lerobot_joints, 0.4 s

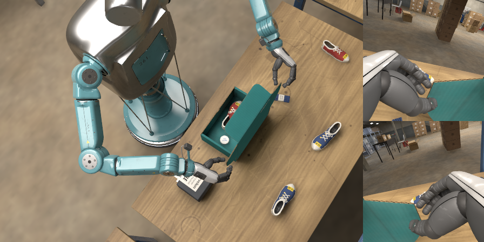R joints 57 51 -54 95 56 -31 79, 626 -187 996, 25 79 -56, 95 -30 0, 22, tips 15 28 124, 21 66 125, 4 65 125. L joints 80 59 -88 97 48 -18 103, 620 205 996, 27 -79 -56, -95 -32 1, 18, tips 15 -30 125, 22 -64 126, 4 -63 126. Torso joints 309. Base. Camera 798 -419 2398, -28 19 -94, 80 59 -12
{"right_j1.pos": 56.6, "right_j2.pos": 50.7, "right_j3.pos": -54.3, "right_j4.pos": 95.3, "right_j5.pos": 56.4, "right_j6.pos": -31.2, "right_j7.pos": 78.7, "right_grip.pos": 23, "right_thumb_x.pos": 15.4, "right_thumb_y.pos": 28.0, "right_thumb_z.pos": 124.3, "right_index_x.pos": 20.9, "right_index_y.pos": 66.1, "right_index_z.pos": 125.1, "right_middle_x.pos": 3.8, "right_middle_y.pos": 64.6, "right_middle_z.pos": 125.2, "left_j1.pos": 79.9, "left_j2.pos": 58.6, "left_j3.pos": -88.1, "left_j4.pos": 97.1, "left_j5.pos": 47.8, "left_j6.pos": -18.1, "left_j7.pos": 103.3, "left_grip.pos": 19, "left_thumb_x.pos": 15.0, "left_thumb_y.pos": -30.0, "left_thumb_z.pos": 124.5, "left_index_x.pos": 21.6, "left_index_y.pos": -63.9, "left_index_z.pos": 125.5, "left_middle_x.pos": 3.7, "left_middle_y.pos": -62.8, "left_middle_z.pos": 125.7, "t1.pos": 308.7, "forward.pos": 0.0, "left.pos": 0.0, "turn_left.pos": 0.0}

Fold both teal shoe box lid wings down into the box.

{"right_j1.pos": 55.6, "right_j2.pos": 48.6, "right_j3.pos": -53.7, "right_j4.pos": 95.8, "right_j5.pos": 52.2, "right_j6.pos": -32.2, "right_j7.pos": 81.6, "right_grip.pos": 10, "right_thumb_x.pos": 15.5, "right_thumb_y.pos": 34.5, "right_thumb_z.pos": 124.3, "right_index_x.pos": 20.9, "right_index_y.pos": 59.7, "right_index_z.pos": 125.1, "right_middle_x.pos": 3.8, "right_middle_y.pos": 56.6, "right_middle_z.pos": 125.3, "left_j1.pos": 77.1, "left_j2.pos": 56.9, "left_j3.pos": -85.0, "left_j4.pos": 97.7, "left_j5.pos": 43.3, "left_j6.pos": -20.2, "left_j7.pos": 106.3, "left_grip.pos": 3, "left_thumb_x.pos": 15.1, "left_thumb_y.pos": -37.5, "left_thumb_z.pos": 124.5, "left_index_x.pos": 21.6, "left_index_y.pos": -54.6, "left_index_z.pos": 125.6, "left_middle_x.pos": 3.7, "left_middle_y.pos": -53.4, "left_middle_z.pos": 125.8, "t1.pos": 308.7, "forward.pos": 0.1, "left.pos": 0.3, "turn_left.pos": 0.0}
